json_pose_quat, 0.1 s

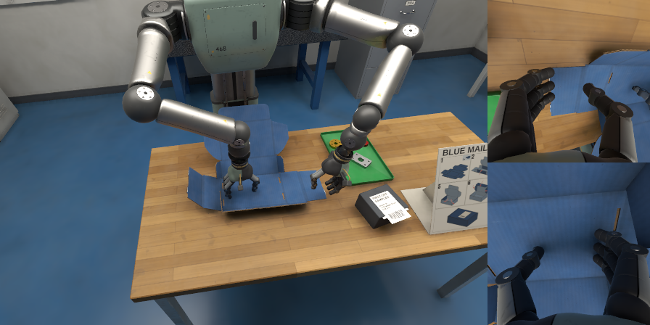R 395 -46 20, 0 -1 -100, -6 -100 1, 80, tips 0 -50 145, 23 48 147, 0 48 147, -23 48 147. L 472 247 67, -1 -26 -97, -5 -96 26, 45, tips 0 32 145, 23 -30 146, 0 -30 146, -23 -30 147. Base. Camera 1056 -104 869, -69 8 -72, 16 99 -4
{"right": {"position": [0.395, -0.046, 0.020], "rotation": [0.007, 0.999, -0.031, 0.002], "gripper": 0.080, "thumb": [0.000, -0.050, 0.145], "index": [0.023, 0.048, 0.147], "middle": [0.000, 0.048, 0.147], "ring": [-0.023, 0.048, 0.147]}, "left": {"position": [0.472, 0.247, 0.067], "rotation": [0.131, 0.991, -0.028, -0.001], "gripper": 0.045, "thumb": [0.000, 0.032, 0.145], "index": [0.023, -0.030, 0.146], "middle": [0.000, -0.030, 0.146], "ring": [-0.023, -0.030, 0.147]}, "base": [0.000, 0.000, 0.000]}

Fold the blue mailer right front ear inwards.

{"right": {"position": [0.395, -0.047, 0.008], "rotation": [-0.001, 1.000, -0.031, 0.005], "gripper": 0.082, "thumb": [0.000, -0.051, 0.145], "middle": [0.000, 0.048, 0.148], "ring": [-0.023, 0.044, 0.148]}, "left": {"position": [0.519, 0.247, 0.060], "rotation": [0.130, 0.991, -0.029, -0.002], "index": [0.023, -0.031, 0.146], "middle": [0.000, -0.030, 0.147]}}
